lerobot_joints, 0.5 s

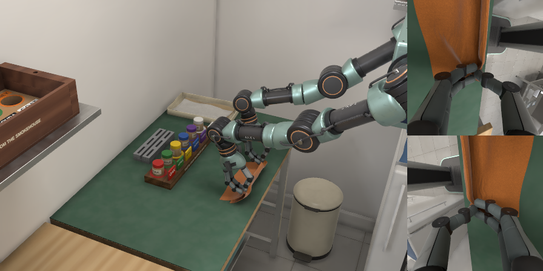R joints 43 -12 30 0 -95 11, 510 -91 57, -38 8 -92, 92 0 -38, 0, tips 0 -4 142, 12 7 145, -12 5 144. L joints 42 -12 32 -3 -96 11, 508 100 57, -38 -4 -92, -93 -1 38, 0, tips 0 7 142, 12 -4 145, -12 -6 144. Torso joints 869. Base. Camera 98 1353 1106, 34 -77 -54, -91 -42 2
{"right_j1.pos": 43.0, "right_j2.pos": -12.1, "right_j3.pos": 30.3, "right_j4.pos": -0.5, "right_j5.pos": -95.2, "right_j6.pos": 11.0, "right_grip.pos": 0, "right_thumb_x.pos": 0.0, "right_thumb_y.pos": -4.3, "right_thumb_z.pos": 142.2, "right_index_x.pos": 11.5, "right_index_y.pos": 6.7, "right_index_z.pos": 145.2, "right_middle_x.pos": -11.5, "right_middle_y.pos": 5.2, "right_middle_z.pos": 144.4, "left_j1.pos": 42.1, "left_j2.pos": -12.2, "left_j3.pos": 31.9, "left_j4.pos": -3.0, "left_j5.pos": -96.2, "left_j6.pos": 11.2, "left_grip.pos": 0, "left_thumb_x.pos": 0.0, "left_thumb_y.pos": 6.7, "left_thumb_z.pos": 142.2, "left_index_x.pos": 11.5, "left_index_y.pos": -4.4, "left_index_z.pos": 145.4, "left_middle_x.pos": -11.5, "left_middle_y.pos": -6.4, "left_middle_z.pos": 144.2, "t1.pos": 868.8, "forward.pos": 0.0, "left.pos": 0.0, "turn_left.pos": 0.0}

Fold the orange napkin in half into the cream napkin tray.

{"right_j1.pos": 44.5, "right_j2.pos": -12.6, "right_j3.pos": 35.8, "right_j4.pos": -0.9, "right_j5.pos": -101.4, "right_j6.pos": 11.4, "right_grip.pos": 0, "right_thumb_x.pos": 0.0, "right_thumb_y.pos": 11.1, "right_thumb_z.pos": 133.3, "right_index_x.pos": 11.5, "right_index_y.pos": -8.3, "right_index_z.pos": 138.1, "right_middle_x.pos": -11.5, "right_middle_y.pos": -7.3, "right_middle_z.pos": 138.2, "left_j1.pos": 43.8, "left_j2.pos": -12.6, "left_j3.pos": 37.0, "left_j4.pos": -3.2, "left_j5.pos": -102.4, "left_j6.pos": 11.4, "left_grip.pos": 0, "left_thumb_x.pos": 0.0, "left_thumb_y.pos": -8.5, "left_thumb_z.pos": 134.0, "left_index_x.pos": 11.5, "left_index_y.pos": 9.7, "left_index_z.pos": 137.9, "left_middle_x.pos": -11.5, "left_middle_y.pos": 5.5, "left_middle_z.pos": 138.6, "t1.pos": 868.8, "forward.pos": 0.0, "left.pos": 0.0, "turn_left.pos": 0.0}
